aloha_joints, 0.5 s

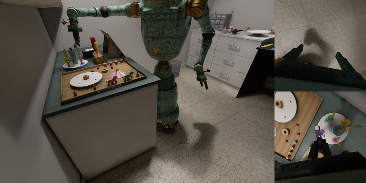R joints 101 82 -92 74 -115 98 -53, 458 -602 1029, 20 7 -98, 25 -97 -2, 16. L joints -47 15 -13 67 -53 -38 31, -123 392 543, 8 46 -89, 84 45 31, 110. Torso joints 338. Base. Camera 1103 468 1233, -67 -49 -55, -56 83 -6
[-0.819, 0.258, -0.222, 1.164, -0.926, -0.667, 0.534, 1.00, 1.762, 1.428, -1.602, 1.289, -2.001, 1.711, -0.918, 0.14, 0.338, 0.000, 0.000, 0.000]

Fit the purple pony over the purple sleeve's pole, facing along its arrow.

[-0.819, 0.258, -0.222, 1.164, -0.927, -0.667, 0.535, 1.00, 1.714, 1.401, -1.611, 1.227, -1.962, 1.659, -0.935, 0.09, 0.338, 0.000, 0.000, 0.000]
